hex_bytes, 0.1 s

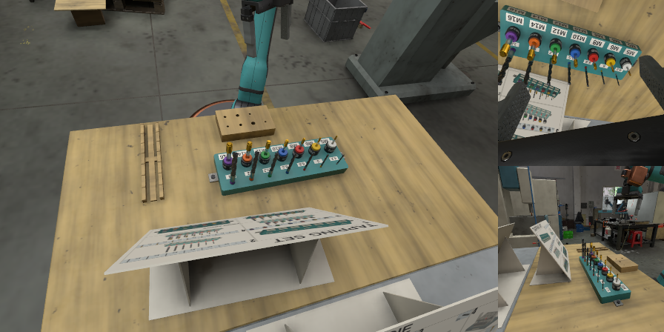R 81 314 560, 19 97 -18, 68 0 73, 110. Camera 627, 9 83 56, 99 -11 0

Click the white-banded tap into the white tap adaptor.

done
